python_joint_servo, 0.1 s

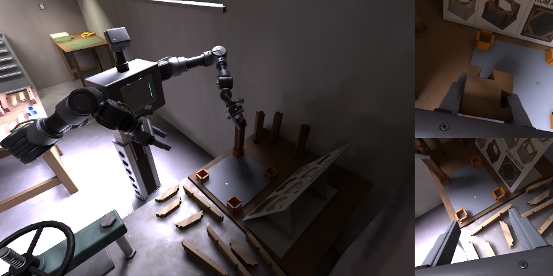R joints 109 55 -75 108 -72 18 -80, 556 -250 1315, 39 55 -73, 82 -58 0, 70. L joints 103 54 -123 113 -29 -28 -60, 618 308 1061, 68 -20 -71, -28 -96 0, 44. Torso joints 839. Base. Camera 1031 -646 1801, -45 64 -63, 83 55 -4
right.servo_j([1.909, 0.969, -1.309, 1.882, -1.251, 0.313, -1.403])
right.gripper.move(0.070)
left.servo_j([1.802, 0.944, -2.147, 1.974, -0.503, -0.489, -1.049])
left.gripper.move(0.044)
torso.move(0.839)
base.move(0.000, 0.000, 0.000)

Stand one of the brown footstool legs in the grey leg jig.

left.servo_j([1.787, 0.944, -2.148, 1.971, -0.489, -0.498, -1.059])
left.gripper.move(0.034)
